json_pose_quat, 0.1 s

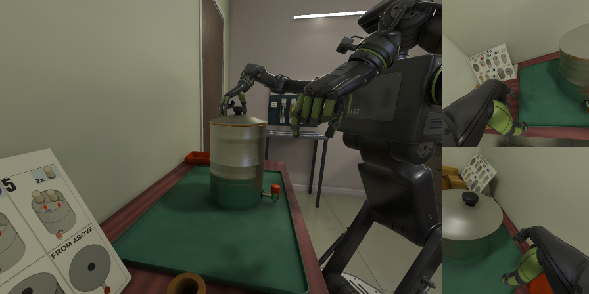R 461 -310 304, 1 18 -98, 100 8 2, 78, tips 15 0 124, 24 93 126, 6 94 125, -10 40 66, -22 39 59. L 468 172 300, -1 -19 -98, -99 11 -1, 40, tips 15 -9 125, 15 -84 125, 6 -43 74, -10 -40 66, -21 -39 59. Base. Camera 766 503 359, -28 -93 -23, -96 28 1
{"right": {"position": [0.461, -0.310, 0.304], "rotation": [0.058, -0.674, -0.733, -0.069], "gripper": 0.078, "thumb": [0.015, 0.000, 0.124], "index": [0.024, 0.093, 0.126], "middle": [0.006, 0.094, 0.125], "ring": [-0.010, 0.040, 0.066], "little": [-0.022, 0.039, 0.059]}, "left": {"position": [0.468, 0.172, 0.300], "rotation": [0.065, 0.665, -0.741, 0.069], "gripper": 0.040, "thumb": [0.015, -0.009, 0.125], "index": [0.015, -0.084, 0.125], "middle": [0.006, -0.043, 0.074], "ring": [-0.010, -0.040, 0.066], "little": [-0.021, -0.039, 0.059]}, "base": [0.000, 0.000, 0.000]}

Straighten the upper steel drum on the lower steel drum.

{"right": {"position": [0.448, -0.344, 0.310], "gripper": 0.079, "thumb": [0.015, -0.001, 0.124], "index": [0.024, 0.094, 0.126], "little": [-0.021, 0.039, 0.059]}, "left": {"gripper": 0.039, "index": [0.015, -0.085, 0.126], "middle": [0.006, -0.044, 0.075], "ring": [-0.010, -0.040, 0.065], "little": [-0.021, -0.040, 0.059]}}
